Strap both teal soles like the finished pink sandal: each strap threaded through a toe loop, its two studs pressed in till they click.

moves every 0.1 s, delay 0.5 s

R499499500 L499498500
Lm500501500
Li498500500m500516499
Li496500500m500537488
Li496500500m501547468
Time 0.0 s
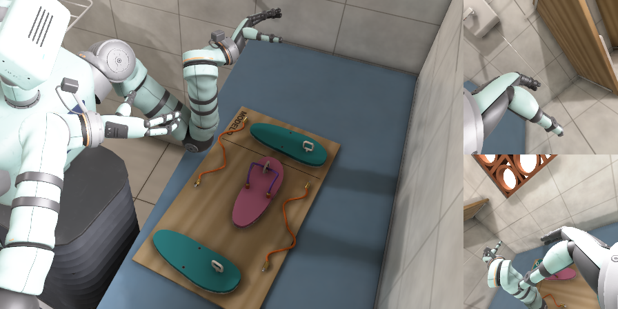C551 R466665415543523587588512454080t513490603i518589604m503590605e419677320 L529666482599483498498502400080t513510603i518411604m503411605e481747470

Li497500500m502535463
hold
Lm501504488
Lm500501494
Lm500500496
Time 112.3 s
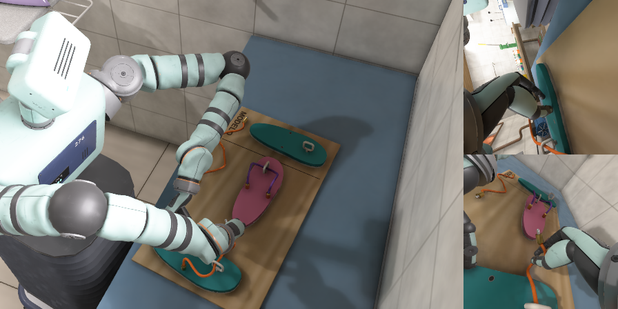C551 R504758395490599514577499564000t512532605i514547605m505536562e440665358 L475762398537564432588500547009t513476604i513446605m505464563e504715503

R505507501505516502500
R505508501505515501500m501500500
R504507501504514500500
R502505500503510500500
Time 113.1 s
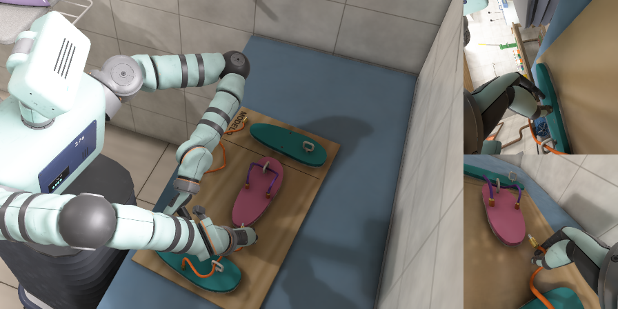C551 R511764398495595531598500518000t513532605i514547605m505537562e443671356 L475762398537564432588500547008t513476604i513446605m505464563e504715503

Ri500502500
Ri500499500
Ri500497501m500500499
Ri500498500
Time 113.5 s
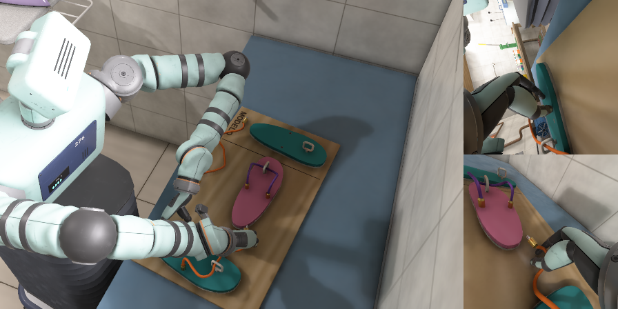C551 R512766398497594534600500510005t513527605i513553605m506537562e443675352 L475762398537564432588500547008t513475604i513446605m505464563e504715503

hold
Ri500498500 Lt501502500
Ri500499500
hold
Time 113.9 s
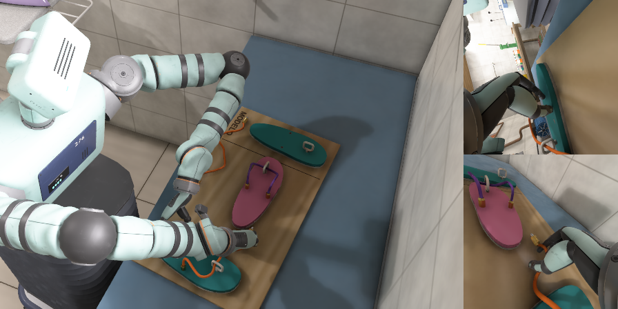C551 R512766398497594534600500510011t513523605i512558605m505537563e443675352 L475762398537564432588500547008t513476605i513446605m505464563e504715503

hold
R500494501505504500500
R502489502510507500500i500499500
R502489502512507500500
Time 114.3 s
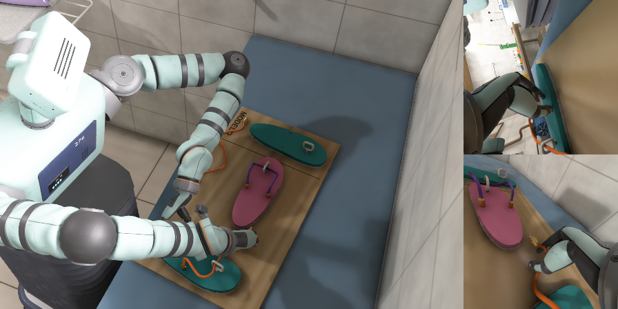C551 R512766398497594534600500510011t513523605i513556606m505537562e443675352 L475762398537564432588500547008t513476605i513446605m505464563e504715503

R502492502511507501500
R501495501506505500500
R500497500502502500500 Lt502501500
R498499500501500500500
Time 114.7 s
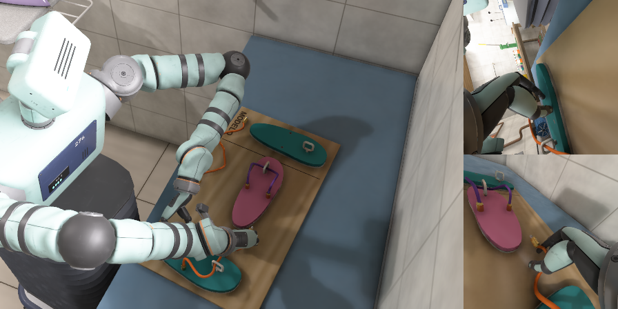C551 R512764399498592539600499506010t513523605i513556606m505537562e443676350 L475762398537564432588500547009t513476604i513446605m505464563e504715503

hold
hold
hold
R499495499 Lt502500500
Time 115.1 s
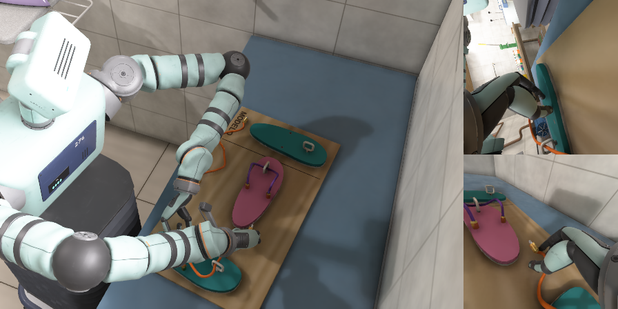C551 R514761399501587550600500497010t513523605i513555606m505537562e441680343 L475762398537564432588500547009t513477605i513446605m505464563e504715503

R500492499
R500492499
R499493498
hold
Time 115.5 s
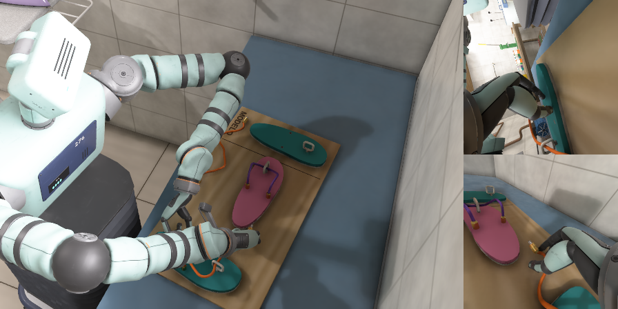C551 R514762399501586550600500497010t513523605i513555606m505537562e441681343 L475762398537564432588500547009t513477604i513446605m505464563e504715503

R498497499 Lt502499500
R499498500
hold
hold
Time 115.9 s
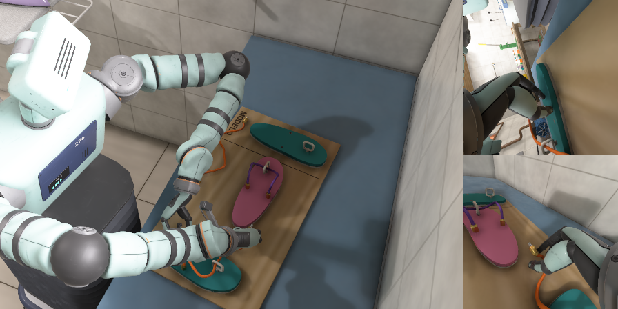C551 R514759399501586550600500497010t513523605i513555606m505537562e441678344 L475762398537564432588500547009t513477604i513446605m505464563e504715503

Lt502499501
hold
hold
R498498499500503500500 Lt502499500
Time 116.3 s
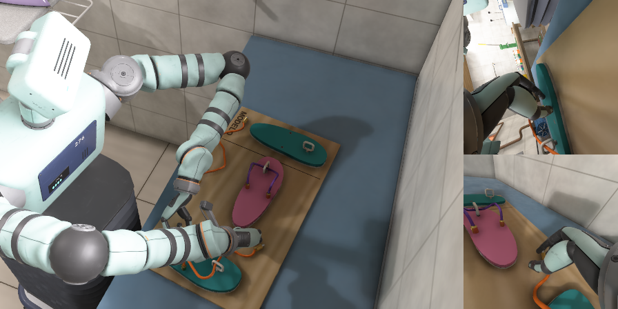C551 R514758399501586550600500497010t513523605i513555606m505537562e441677344 L475762398537564432588500547009t513477604i513446605m505464563e504715503

R498498497500506500500
R498498495500510500500
R498497493500514500500
R499497492500517500500
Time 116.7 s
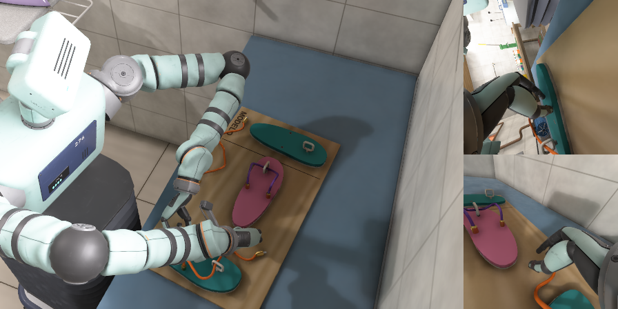C551 R514758399501586550600500498010t513523605i513555606m505537562e441677345 L475762398537564432588500547009t513476605i513446605m505464563e504715503

R499497492500518500500 Lt502499499
R499497492500518499500
R499497492500518499500
R499498492500518500500
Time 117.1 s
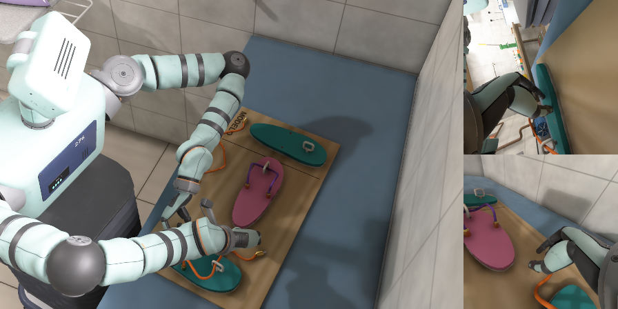C551 R514758397507587550599500485010t513523605i513555606m505537562e439680340 L475762398537564432588500547008t513476605i513446605m505464563e504715503

R499499493500518500500
R499500493500518500500
R499501493500518500500
R499501493500517500500e506499511
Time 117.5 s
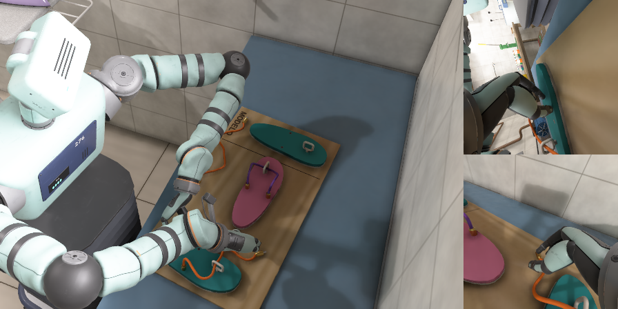C551 R515757393521586546591500459010t513523605i513555606m505537562e438684336 L475762398537564432588500547008t513476604i513446605m505464563e504715503

R499500493500515500500
R499499495499511500500 Lt502500500
R499499497499508500500
hold
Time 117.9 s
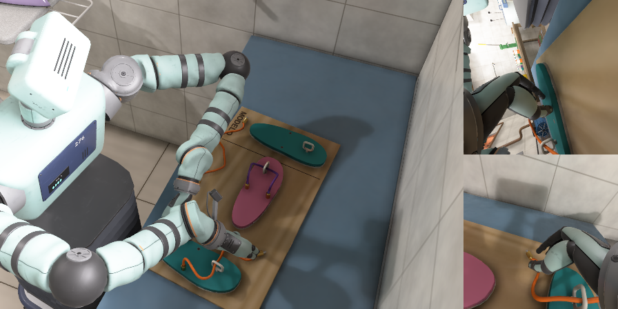C551 R515758390532586539576500435010t513523605i513555606m505537562e440685338 L475762398537564432588500547008t513476604i513446605m505464563e504715503

R499499499500501500500
hold
Lt502500501
hold
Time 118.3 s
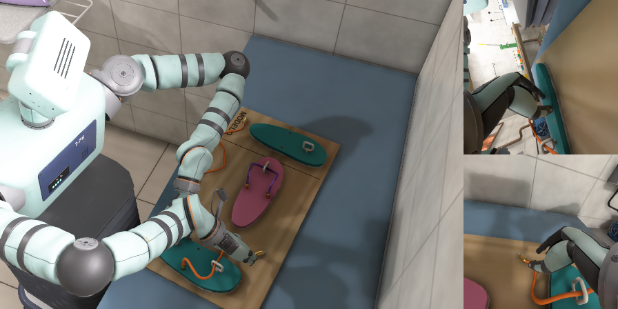C551 R516758387539587531562500421010t513523605i513555606m505537562e442685342 L475762398537564432588500547008t513476604i513446605m505464563e504715503

hold
R499501500502500498500
R499503500504499495500e497520486
R500506501507497491500e492543473 Lt501501500
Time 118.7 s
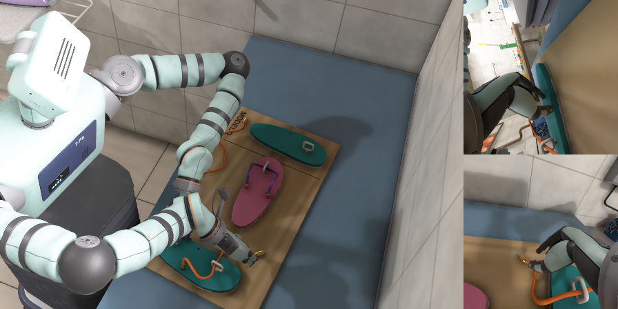C551 R516758387540587530560500420010t513523605i513555606m505537562e442685343 L475762398537564432588500547008t513476604i513446605m505464563e504715503

R500508500509497489500e488556470
R501509499510497488500e485556476
R502511501509497488500e486549484
R502511503506498491500e491536493
R502510503504499495500e495525499
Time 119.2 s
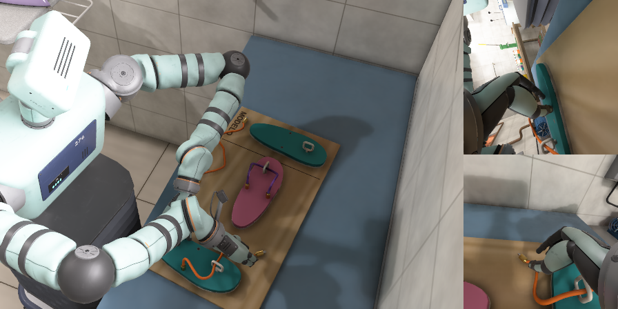C551 R516760387544583534561500421010t513523605i513555606m505537562e442688341 L475762398537564432588500547008t513475605i513446605m505464563e504715503

R502507503502500497500e498517502
R503508503t500504500i500496500e499516503
Rt500506500i500494500e499514502 Lt499500500
Ri501494500 Lt500499500
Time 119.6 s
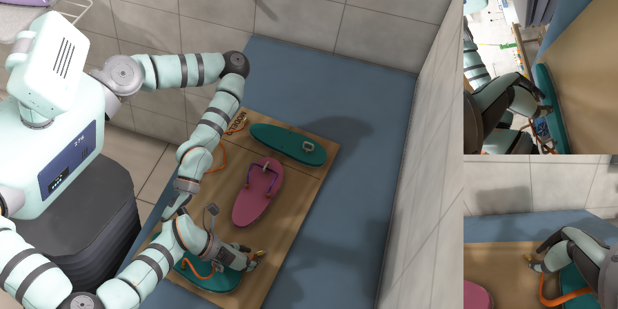C551 R518764388555570546564500423010t513523605i513555606m505537562e436710330 L475762398537564432588500547009t512476605i513446605m505464563e504715503

Rt500506500i501493500
R500502499t499507499i501493499
Rt499508499i501493499
Rt499505499i501493499
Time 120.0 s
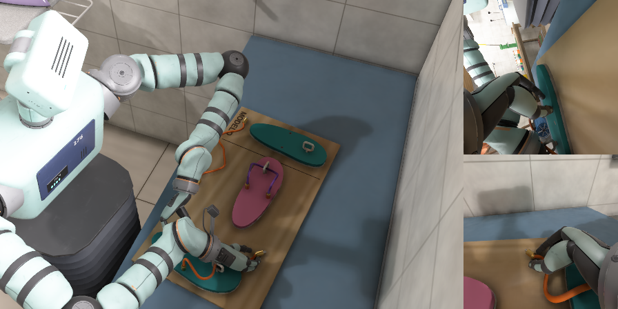C551 R518767390556569547564500423008t513524605i513553606m505537562e435717331 L475762398537564432588500547009t513476605i513446605m505464563e504715503

Rt499503499
Ri501493498
Rt499509498i501493498 Lt501501499
Rt499513497i501491497m500500498
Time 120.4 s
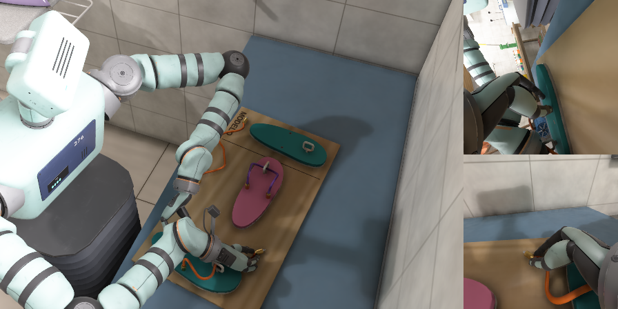C551 R519767390556568547564500423001t514528605i514547606m505537562e435719331 L475762398537564432588500548008t512476605i513446605m505464563e504715503

hold
R500499499501498499500m500500498
R500495499501496499500e495503496
R500491499501493498500t499512496m500500499e494499493 Lt501500501
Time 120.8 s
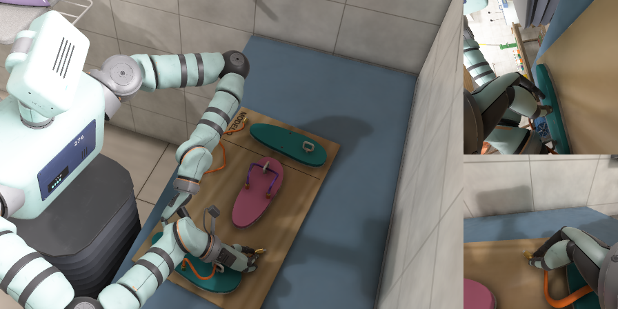C551 R519767389557568546563500423000t514527606i514543606m505537562e435719331 L475762398537564432588500547008t512476605i513446605m505464563e504715503

R499489501501490498500
R499490503501486499500
R499491503500483500500
R498492504499482500500m500500499 Lt501499500
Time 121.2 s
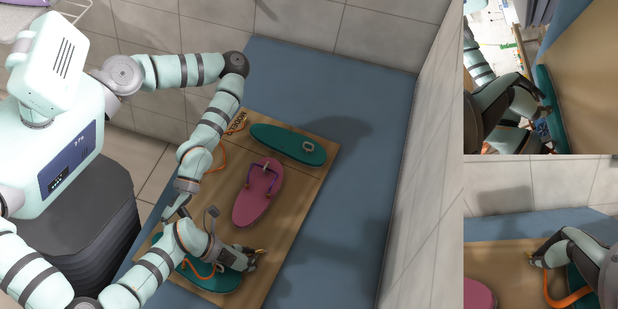C551 R519767390556568547565500424000t514528606i514544606m505537560e435719331 L475762398537564432588500547009t513476604i513446605m505464563e504715503

R498493504499482500500
R498493504499482501500m500500498e502477499
R497493504499483501500t499513496i502491496e504473502
R496493504498483502500t499514496i502489496e505472505 Lt501499500
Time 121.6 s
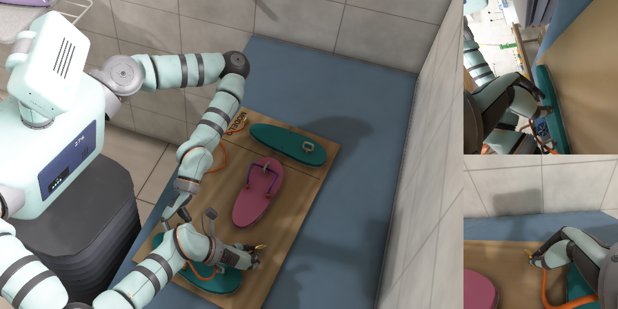C551 R519763390548567557576500436000t514528606i514543606m505537559e433716328 L475762398537564432588500547009t512477605i513446605m505464563e504715503

R496494504498482502500t499515495i502488495m500500499e508469510
R496494505498482501500t499516495i502486495m500500499 Lt501499500
R496494505498483501500t500517494i503485494
R497493504498484502500t500518494i503484494m500500499
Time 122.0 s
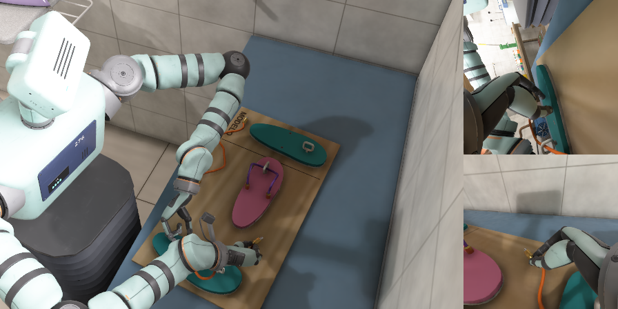C551 R518761393530569566591499459000t514528606i514543606m505537558e432708325 L475762398537564432588500547009t512477605i513446605m505464563e504715503

R497494503498485502500
R497495503499489501500t499512496i502491496
R497496502499493501500i502491497m500500501 Lt502499500
hold
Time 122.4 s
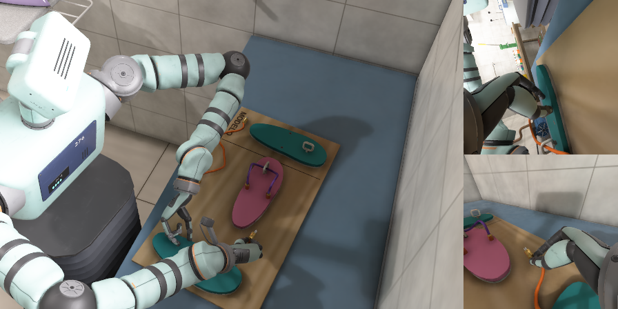C551 R516759395510571569599500485000t514529606i514544606m505537557e435695329 L475762398537564432588500548009t512476605i513446605m505464563e504715503

R498498500500499500500
hold
hold
R498499501499497500500
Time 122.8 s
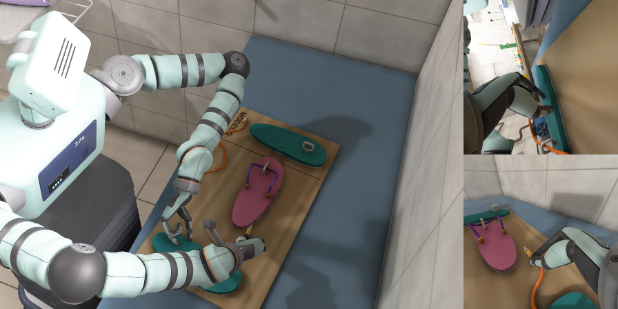C551 R515757396496573568600502504000t514529606i514544606m505537556e439683339 L475762398537564432588500547008t512476605i513446605m505464563e504715503

R496498501498494500500
R495497501497491499500
R495497501496487499500 Lt502500499
R494497502495485499500
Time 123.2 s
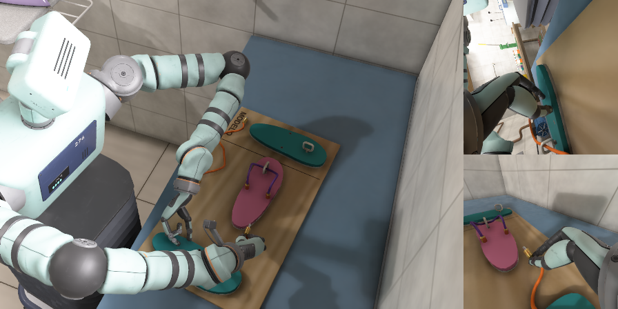C551 R515757396494573568600502506000t515528606i515543606m505537557e440682340 L475762398537564432588500547008t512476605i513446605m505464563e504715503

R493496502495484498500m500500501
R492496502495483498500
R493496502495483498500e506505510
R493496502495483499500e504507506 Lt502501501
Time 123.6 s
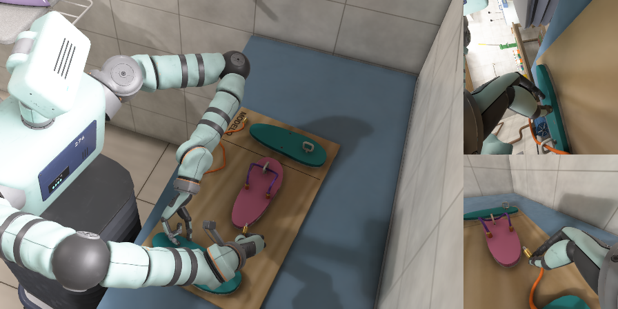C551 R514757397487575564598502518000t515528606i515543606m505537557e441680343 L475762398537564432588500547008t513475605i513446605m505464563e504715503

R492496503495483499500e505510504
R493497503495483499500e505510506 Lt501501501
R493496501494484498500
R492497502495484497500
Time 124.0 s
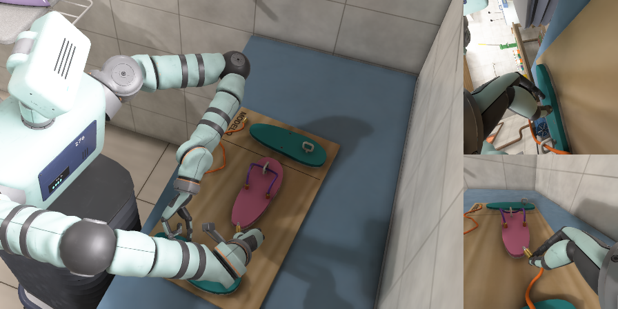C551 R511756397474581553591502542000t515528606i515543606m505537558e443679349 L475762398537564432588500547008t513475604i513446605m505464563e504715503

R492496502496484496500
R492496501496484495500
R491497500496484493500
R491497499497484492500
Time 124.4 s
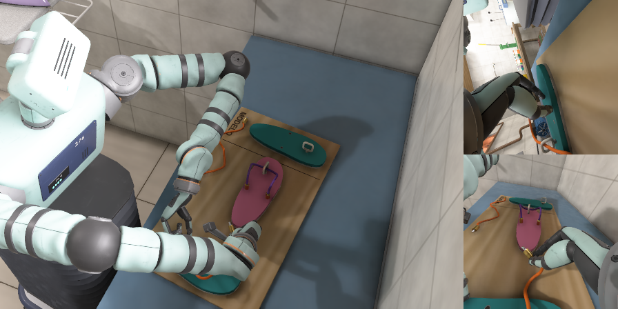C551 R508755398464585538577504564000t515528606i515543606m505537558e445681351 L475762398537564432588500547008t513476604i513446605m505464563e504715503

R491497499497485492500
R491497500497485492500
R491497500497484492500
R491498499497484492500
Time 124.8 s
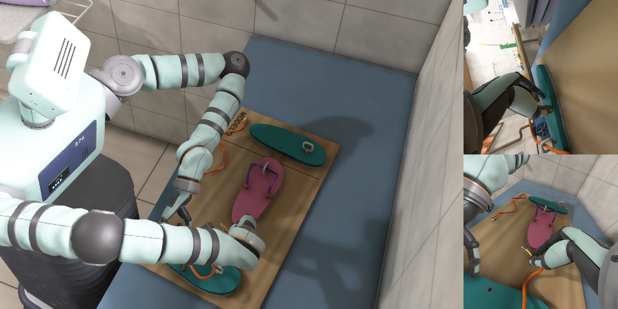C551 R505754398462590523559504580000t515528606i515543606m505537558e446681354 L475762398537564432588500547008t513476604i513446605m505464563e504715503

R491497499497485492500
R490497499497485492500
R490497499497485492500
R490498499497485493500
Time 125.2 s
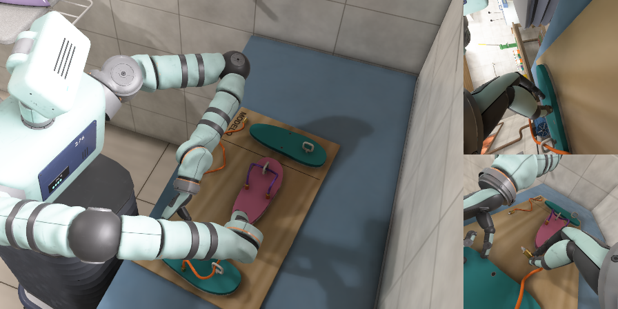C551 R502754398470595510539502592000t515528606i515543606m505537558e445679354 L475762398537564432588500547008t513476604i513446605m505464563e504715503

R491498499497484493500
R491497499497485492500
R490497498498486490500
R491498498498487489500 Lt502501500
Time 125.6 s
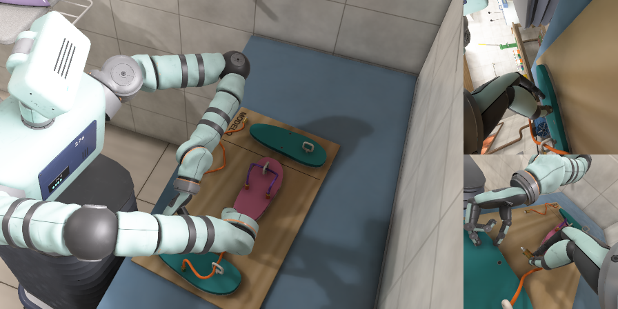C551 R499753397482598500516503599000t515528606i515543606m505537558e444676354 L475762398537564432588500547008t513476604i513446605m505464563e504715503

R491499498498488488500
R491500498498488487500
R491500498499489487500
R491500498499489487500
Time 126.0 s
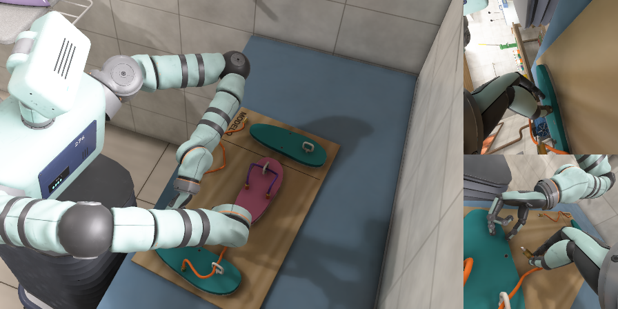C551 R495753396495600493493507600000t515528606i515543606m505537558e443673353 L475762398537564432588500547008t512476605i513446605m505464563e504715503

R491500497499489486500
R492500497499489486500
R492500497499489486500
R491500498499490487500
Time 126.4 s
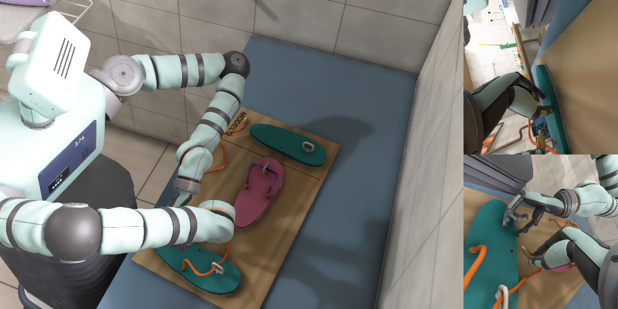C551 R493753396516598491476513596000t515528606i515543606m505537558e439669350 L475762398537564432588500547009t513476604i513446605m505464563e504715503

R492500498499491489500
R494499498499493492500
R496499498499495495500
R498499499
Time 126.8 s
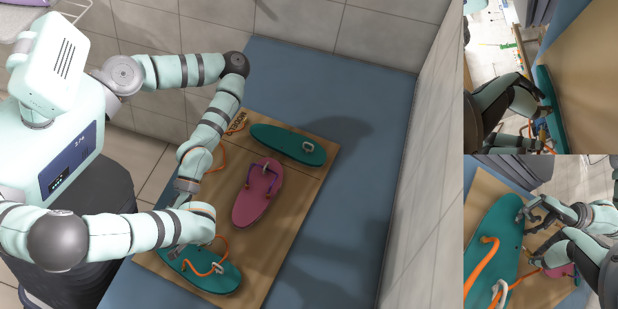C551 R490754394538592494464520591000t515528606i515543606m505537558e435666344 L475762398537564432588500547009t513476604i513446605m505464563e504715503

R498499500500500499500
R498499500500500499500
Lt502500501
hold
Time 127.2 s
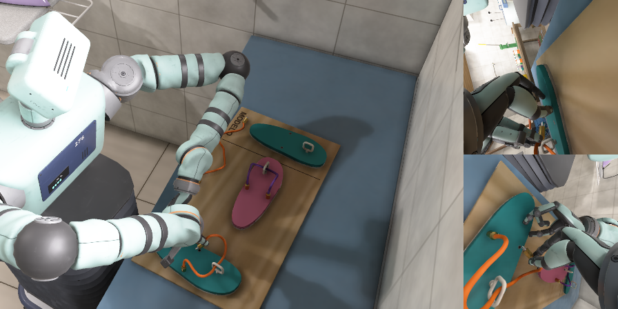C551 R488754394552585499457528586000t515528606i515543606m505537558e432665340 L475762398537564432588500547009t513477604i513446605m505464563e504715503

Lt502499500
hold
R499499499501498499500
R499499499502496497500
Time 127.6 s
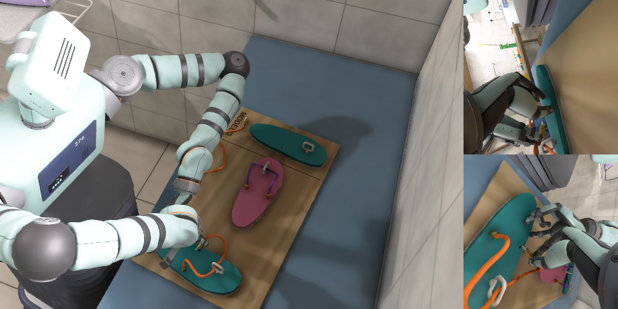C551 R488754394554584499456529585000t515528606i515543606m505537558e431664340 L475762398537564432588500547009t513477604i513446605m505464563e504715503

R498499499503494495500
R497499498505492493500
R497499498506490492500
R497499497506489492500
R497500497506489492500
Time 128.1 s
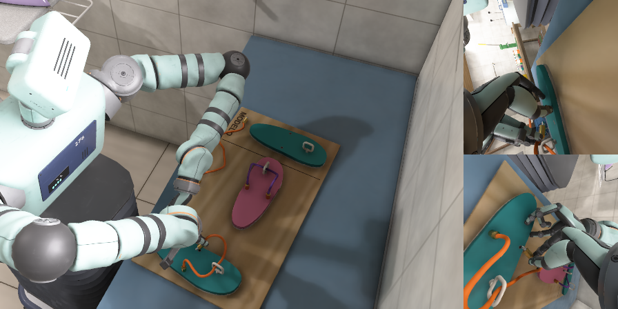C551 R488754394554584500455528585000t515528606i515543606m505537558e431665339 L475762398537564432588500547009t513476605i513446605m505464563e504715503

R497500498506489492500
R497500498505489491500
R498501498504489491500
R498501499504489491500
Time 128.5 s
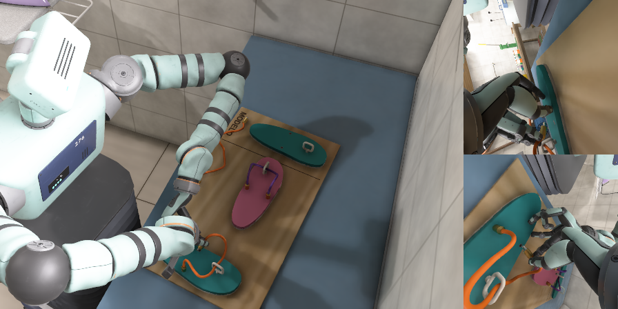C551 R488754394561578513448527581000t515528606i515543606m505537558e429671332 L475762398537564432588500547009t513476605i513446605m505464563e504715503

R498501499504489490500
R499501498503490491500
R499501499503491492500
R498500500502493494500
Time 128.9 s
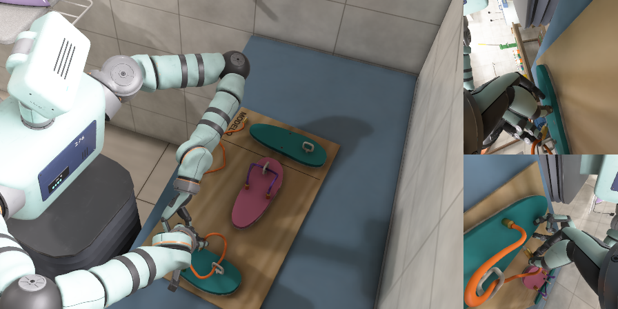C551 R487754393567568530438528573000t515528606i515543606m505537558e426680323 L475762398537564432588500547009t513476605i513446605m505464563e504715503

R498499500501496496500
R499499500501498497500
R499499500500499499500
hold
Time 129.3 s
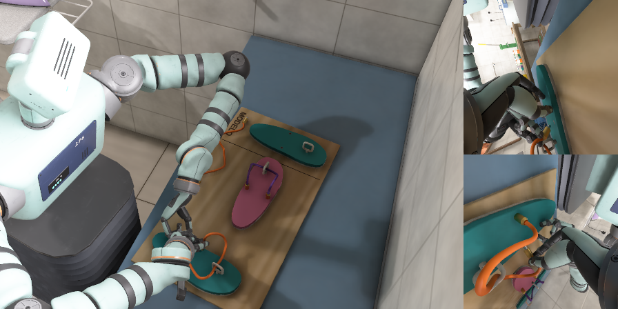C551 R487755393569557545431533564000t515528606i515543606m505537558e423689318 L475762398537564432588500547009t513476605i513446605m505464563e504715503

hold
R496500502503500498500
R493501504505500496500
R494501503504500497500
